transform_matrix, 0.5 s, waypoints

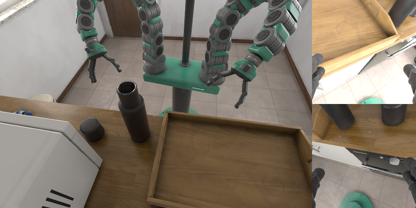R 505 -283 137, 49 49 -72, 46 -85 -27, 124, tips 0 -71 146, 12 70 147, -12 70 147. L 485 262 138, 59 -46 -66, -43 -88 22, 124, tips 0 71 146, 12 -70 147, -12 -70 147. Camera 997 186 663, -57 -26 -78, -33 94 -7
right matrix: 0.738 0.462 0.492 0.505 0.200 -0.846 0.493 -0.283 0.644 -0.265 -0.717 0.137; gripper: 0.124; thumb: 0.000 -0.071 0.146; index: 0.012 0.070 0.147; middle: -0.012 0.070 0.147
left matrix: 0.684 -0.426 0.592 0.485 -0.150 -0.877 -0.457 0.262 0.714 0.224 -0.664 0.138; gripper: 0.124; thumb: 0.000 0.071 0.146; index: 0.012 -0.070 0.147; middle: -0.012 -0.070 0.147

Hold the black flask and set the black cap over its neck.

right matrix: 0.771 0.215 0.600 0.608 0.096 -0.970 0.224 -0.295 0.630 -0.115 -0.768 0.141; gripper: 0.100; thumb: 0.000 -0.054 0.149; index: 0.012 0.056 0.149; middle: -0.012 0.056 0.149
left matrix: 0.505 -0.663 0.553 0.519 -0.213 -0.717 -0.664 0.192 0.837 0.218 -0.503 0.145; gripper: 0.101; thumb: 0.000 0.055 0.149; index: 0.012 -0.056 0.150; middle: -0.012 -0.056 0.150
